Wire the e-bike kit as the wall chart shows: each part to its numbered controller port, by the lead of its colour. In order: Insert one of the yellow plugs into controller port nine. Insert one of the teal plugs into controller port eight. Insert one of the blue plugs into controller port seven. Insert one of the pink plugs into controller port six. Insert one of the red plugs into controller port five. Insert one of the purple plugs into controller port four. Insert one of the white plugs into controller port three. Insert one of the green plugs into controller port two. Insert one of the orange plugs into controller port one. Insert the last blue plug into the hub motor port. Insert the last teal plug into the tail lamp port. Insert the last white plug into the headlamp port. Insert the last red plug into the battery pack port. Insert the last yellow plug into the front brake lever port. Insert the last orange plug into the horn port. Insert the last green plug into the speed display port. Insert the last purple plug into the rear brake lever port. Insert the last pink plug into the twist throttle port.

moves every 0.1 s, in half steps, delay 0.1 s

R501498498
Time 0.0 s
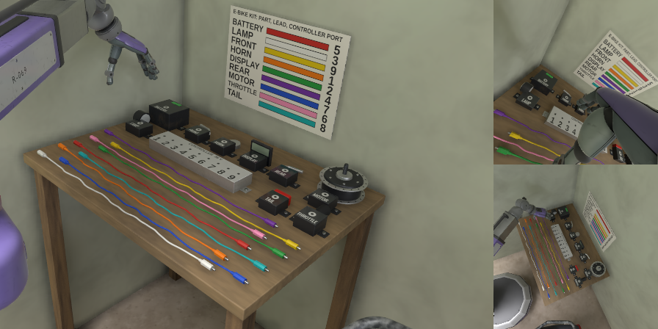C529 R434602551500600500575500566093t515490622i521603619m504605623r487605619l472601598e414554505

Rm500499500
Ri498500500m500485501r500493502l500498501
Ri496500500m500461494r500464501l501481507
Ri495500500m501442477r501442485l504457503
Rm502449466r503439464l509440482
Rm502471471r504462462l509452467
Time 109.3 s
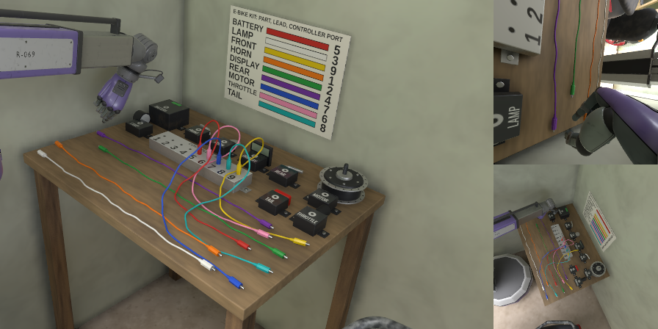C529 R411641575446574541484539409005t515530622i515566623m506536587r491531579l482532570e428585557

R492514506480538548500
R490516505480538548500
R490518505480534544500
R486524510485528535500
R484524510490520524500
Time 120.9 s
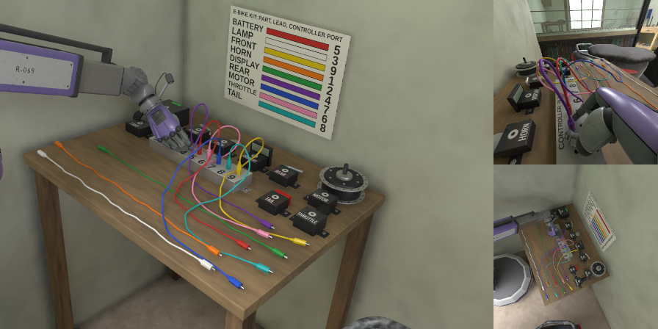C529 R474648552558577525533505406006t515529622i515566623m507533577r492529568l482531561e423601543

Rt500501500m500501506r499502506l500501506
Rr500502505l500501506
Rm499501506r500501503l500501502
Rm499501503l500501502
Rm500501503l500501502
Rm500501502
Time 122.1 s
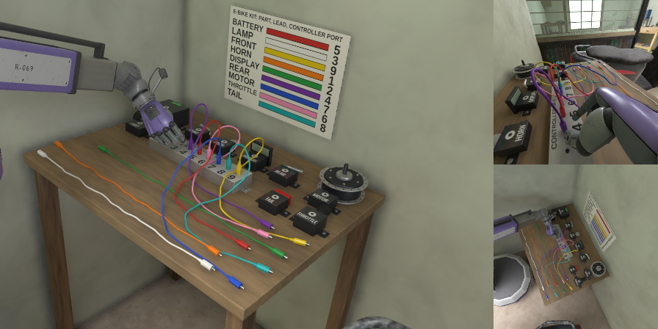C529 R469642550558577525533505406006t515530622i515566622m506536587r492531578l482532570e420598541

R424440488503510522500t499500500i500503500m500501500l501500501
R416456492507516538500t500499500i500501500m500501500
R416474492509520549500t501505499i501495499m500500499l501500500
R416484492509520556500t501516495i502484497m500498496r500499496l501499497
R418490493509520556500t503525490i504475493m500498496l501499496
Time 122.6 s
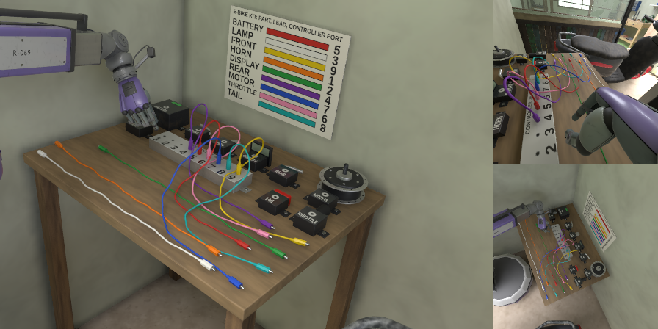C529 R449632547538589524519518403001t516534621i516563622m506537586r492531578l482532570e413580539

R417494490509522557500t499493502i499508501m500500501r500500501l500500501
R417498490509522557500t499492504i499507502
R417500490509522557500t499489504i498509502
R417504490509520557500t500494501i499504500
R417506490509520557500m500500501l500501501
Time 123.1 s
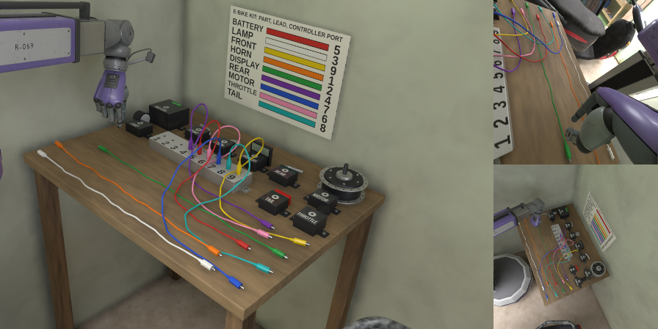C529 R426631546498596528490528404001t515533622i516563622m506536586r492531578l482532570e416572536

R416510488511522558500
R417512490511522558500t500499500
R418514488509522557500
R418518488509520557500
R418522488509520557500
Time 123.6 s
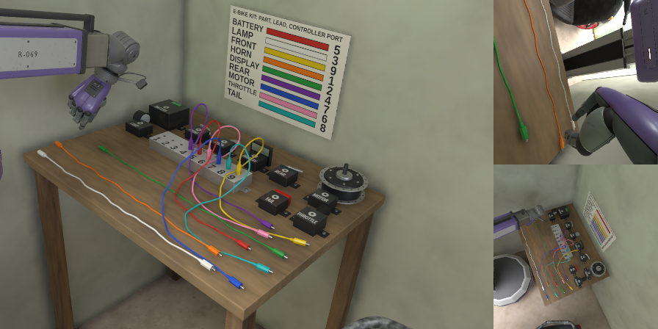C529 R403634544460583539460523411005t515531622i515565623m506536587r492531579l482532571e420578528

R418526488511522558500
R420530489509522556500
R422536488509520551500
R432544491507516542500
R448550492505508525500
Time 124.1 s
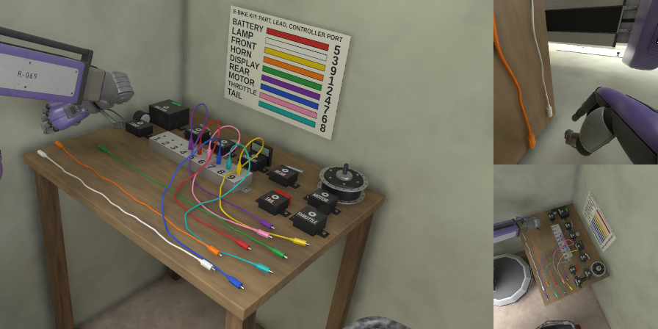C529 R380642541435553555437504422005t515530622i515565623m506536587r492531579l482532571e417600516

R468544494
R484526497
hold
hold
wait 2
R501522498
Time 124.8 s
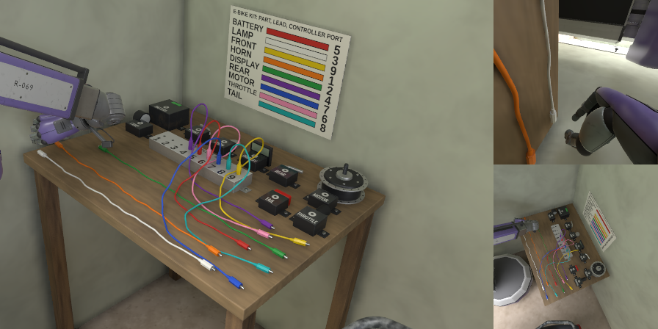C529 R375648541434550556437502423005t515530622i515565623m506536587r492531579l482532571e415607516

R501544498499502502500
R503550499
R503540499
R501528496
R501516496
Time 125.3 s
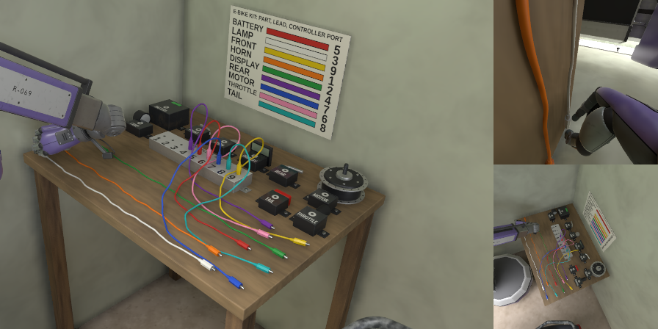C529 R375657541434550556436501423005t515530622i515565623m506536587r492531579l482532571e415615516

R501506498
hold
Rt501499500
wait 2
Rt501503500i500497499
Rt501504500i501495499
Ri500498500
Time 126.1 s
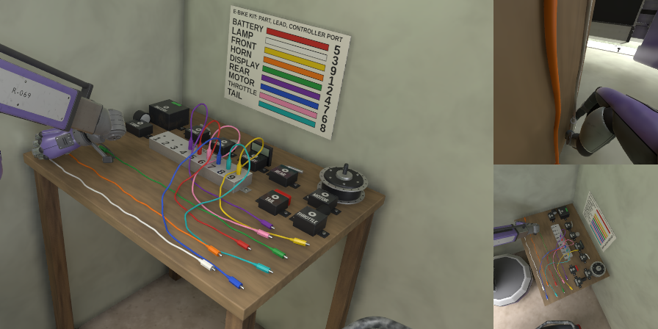C529 R375659541434550556436501423005t514530622i515565623m506536587r492531579l482532571e415617516

Rt501504500i500500501
Rt501504500
Rt501504500i501497499
R501500498t501504500i501495499
Rt501504500i500498500
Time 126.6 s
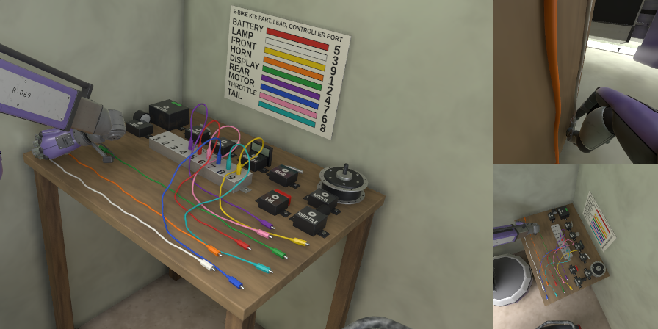C529 R375659541434550556436501423000t514535622i515564622m506536587r492531579l482532571e415617516

Rt501504500i500501500
Rt501501500i500505501
Rt502509496i501495499m500500498r500500497l501500499
Rt503517492i502485496m500498496r500499496l501499496
Rt504525488i504476492m500498496r500499496l502499496
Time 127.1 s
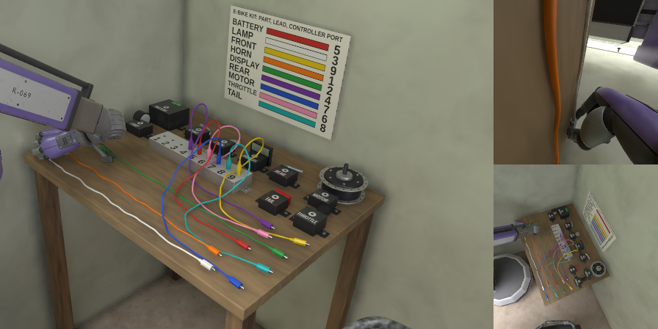C529 R375659541434550556436501423000t514540621i515564622m506536586r492531578l482532570e415617516

Rt503522490m500498496r500499496l502499496
Ri504477493m500498496r500499496l502499496
Ri504478493m500498496r500499496l501499496
Rm500498496r500499496l501499496
Rm501498496r500499496l500499496
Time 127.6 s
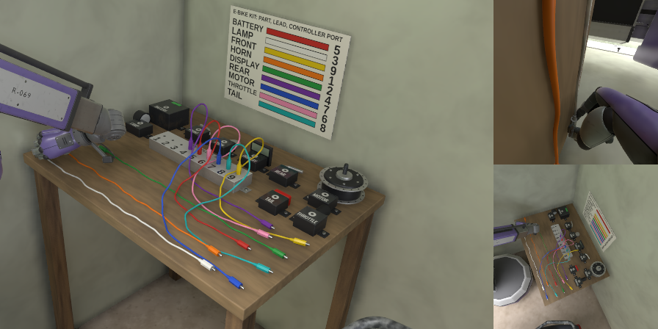C529 R375659541434550556436501423000t515541621i516563622m506535584r492529573l484531563e415617516

Rm501498496r500499496
R503498499m500499496r500499496l500500498
R503484499505500497500m500499496r500499496
R506464500508500494500
R513436500511496485500t503518492i501481494m500499496r500500497l500501499
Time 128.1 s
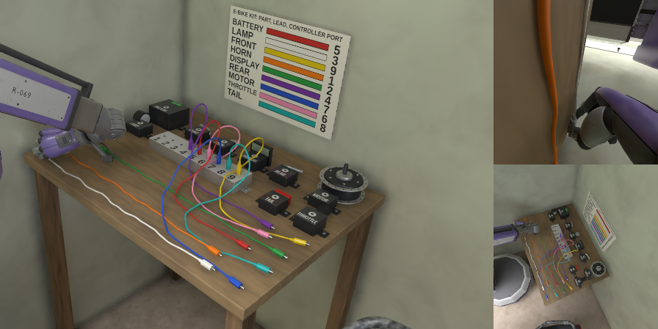C529 R375658541434550557436502423000t515541621i518563622m506535580r492528567l483530559e415616516

R523420501512492475500t502511496i499489497m500499496
R536412505515486461500t503514494i500486496m500499496l500501499
R549416511516482450500t504517493i502484496m501499496r500501498
R563418520514482444500t504519492i503481495m501499496
R574424526513484441500t504521490i504479493m500499496r500501498
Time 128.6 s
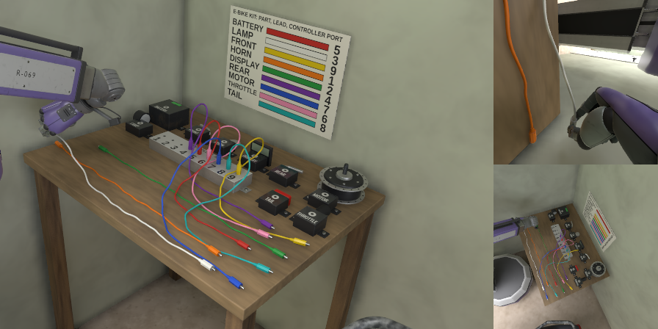C529 R383639542443559557447527420000t514541621i516563622m506534576r492528565l483531557e414591515

R583430529509486440500t504523489i504478493m500499496
R588436526507488439500
R593444517503490438500t504522489
R596452508499492437500
R602462503495494437500
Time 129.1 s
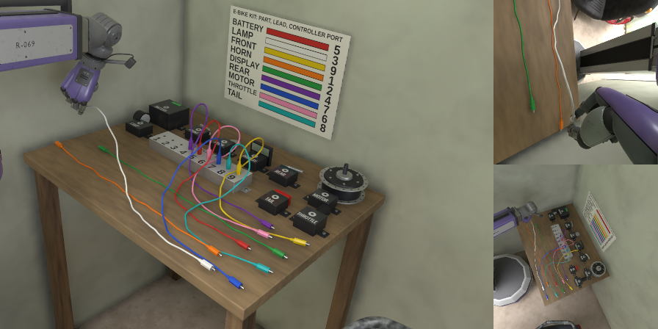C529 R405623549472578556479552417000t515542621i519563623m507533571r492529564l483531556e411566520

R606470505490494438500
R612482511484494438500
R616494518480496439500
R617510523475496441500
R615526522468494442500
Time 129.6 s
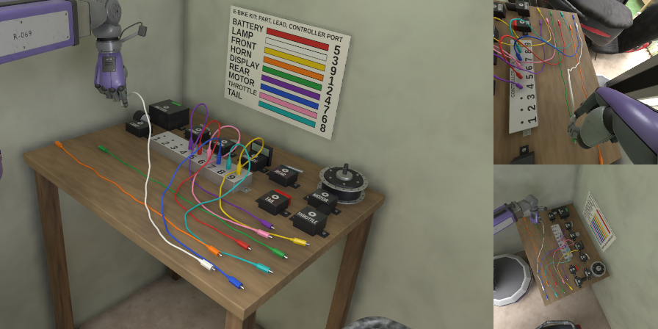C529 R433617551512587548511546412000t515542621i519563623m507533571r492529564l483531556e411560528

R605548521465490445500t506520490m500500499
R590566521463488450500
R567578515465490464500
R545582510472492476500
R524572504480496489500
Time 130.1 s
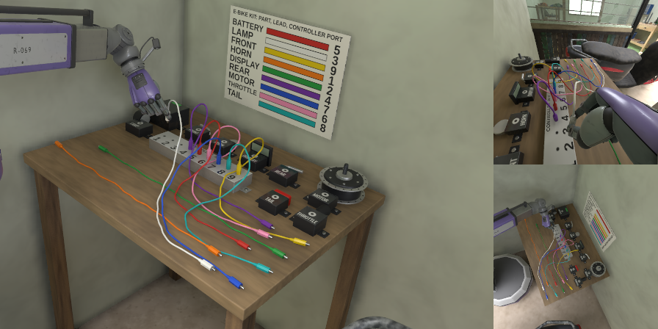C529 R459629555546585525532511406000t516542621i519563623m507533570r492529564l483531556e415581545

R510556501488500498500
R503532499
Rt504514494i499484495
Rt504508497i498490497l501500500
hold
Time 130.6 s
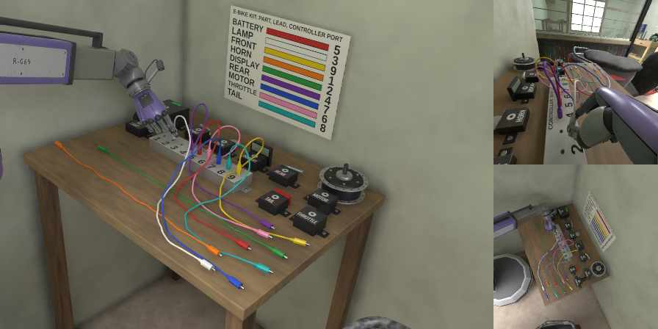C529 R462641556549585518533500406000t516541621i518563623m507533570r492529564l483531556e417593550

Rt502509497i501491498
Rt499509496
R504500499t499511495i502489497l500500501
R515506507501500498500t499511495i502488497
R524510512499500496500
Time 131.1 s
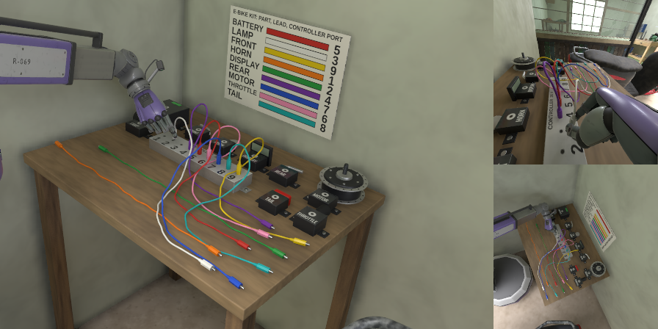C529 R462641556549585518533500406000t518541622i516564622m507533570r492529564l483531556e417593550

R525512512
R520510509
R511508504t499511495
R504506499
R501506498
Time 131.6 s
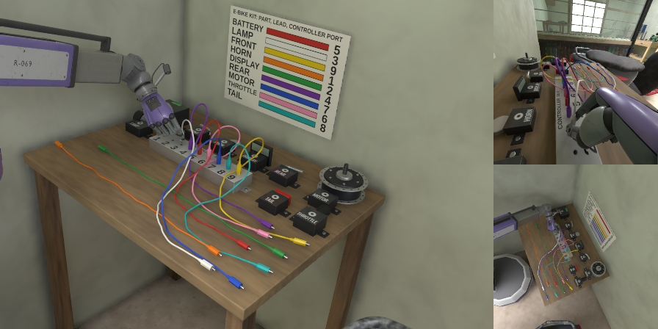C529 R467644559551584517533499406000t517541622i516563622m507533570r492529564l483531556e421597553

R499506497
R499506497
R501506498
R501508498t500513495i502484496
Rt501516493i503481495
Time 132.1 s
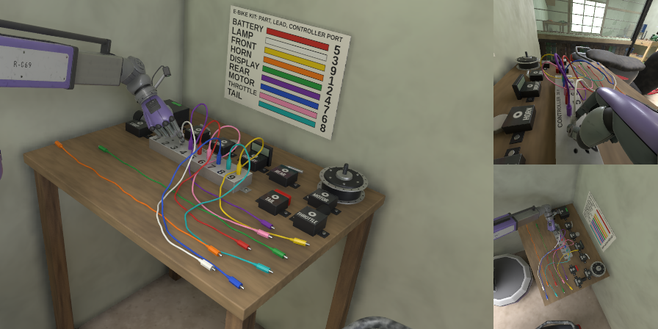C529 R467646559551584517533499406000t516541621i516564622m507533570r492529564l483531556e421598553

R501506498t501519491i503478493
Rt501522490i504475492
Rt502524488i505472490
Rt502525487i505471489
hold
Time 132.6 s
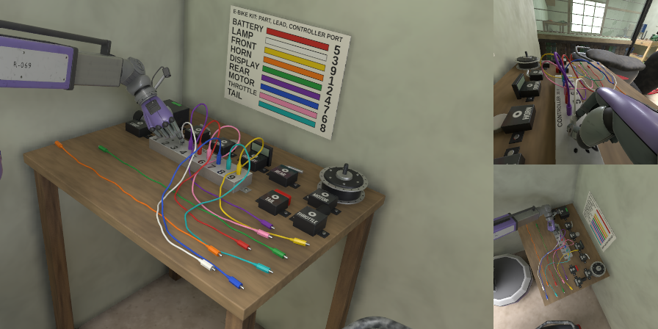C529 R467646559551584517533499406000t516541621i516563622m507533570r492529564l483531556e421599553

hold
R502506501499500502500
R501510503495500503500
R501512503
R501512503
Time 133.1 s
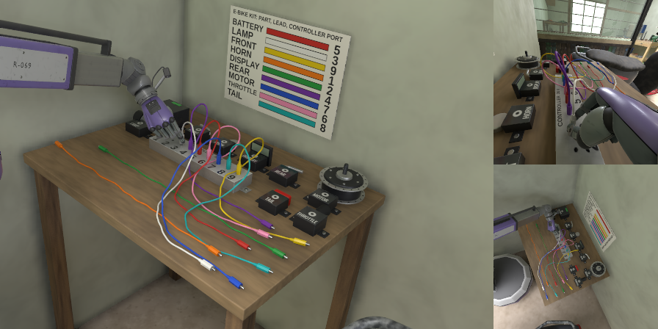C529 R467647559551585516533498406000t516542621i517563622m507533570r492529564l483531556e421599554

R502512501
R502512501
R502514501
hold
hold
